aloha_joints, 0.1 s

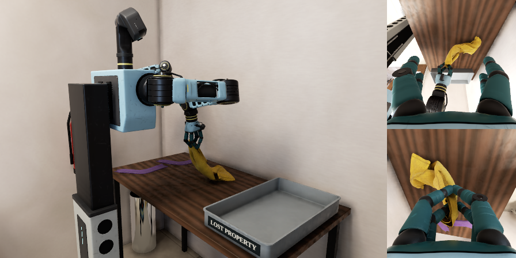R joints 89 18 -103 104 75 -77 -91, 427 5 226, 17 1 -98, -98 0 -17, 0, tips 19 -2 131, 19 7 133, -19 15 131, -19 -2 131. L joints 101 65 -84 104 -67 91 43, 453 229 422, 0 -34 -94, 100 0 0, 112, tips 19 66 131, 19 -66 131, -19 -66 131, -19 66 131. Torso joints 856. Base. Camera -434 -1013 562, 63 75 -18, 77 -64 0
[1.754, 1.137, -1.464, 1.822, -1.162, 1.583, 0.743, 1.00, 0.019, 0.066, 0.131, 0.019, -0.066, 0.131, -0.019, -0.066, 0.131, -0.019, 0.066, 0.131, 1.548, 0.306, -1.794, 1.807, 1.312, -1.336, -1.589, 0.00, 0.019, -0.002, 0.131, 0.019, 0.007, 0.133, -0.019, 0.015, 0.131, -0.019, -0.002, 0.131, 0.856, 0.000, 0.000, 0.000]

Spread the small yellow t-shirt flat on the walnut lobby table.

[1.754, 1.137, -1.464, 1.822, -1.162, 1.583, 0.743, 1.00, 0.019, 0.066, 0.131, 0.019, -0.066, 0.131, -0.019, -0.066, 0.131, -0.019, 0.066, 0.131, 1.504, 0.297, -1.827, 1.848, 1.276, -1.324, -1.529, 0.00, 0.019, 0.027, 0.109, 0.019, -0.037, 0.095, -0.019, -0.028, 0.099, -0.019, 0.037, 0.095, 0.856, 0.000, 0.000, 0.000]
